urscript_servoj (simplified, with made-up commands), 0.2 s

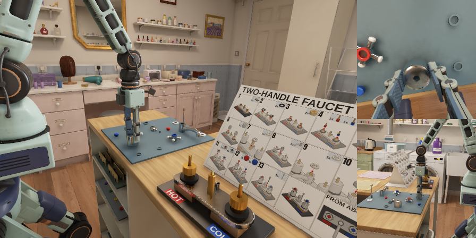R joints 6 15 7 134 -4 30 0, 367 7 53, 0 0 -100, 9 -100 0, 44. Torso joints 324. Base. Camera 90 -685 362, 55 77 -31, 82 -57 3
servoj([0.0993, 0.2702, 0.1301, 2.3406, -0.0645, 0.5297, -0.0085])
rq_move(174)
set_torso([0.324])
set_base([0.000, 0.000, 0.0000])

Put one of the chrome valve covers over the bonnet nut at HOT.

servoj([0.1213, 0.2198, 0.1305, 2.3268, -0.0509, 0.5937, -0.0413])
rq_move(192)
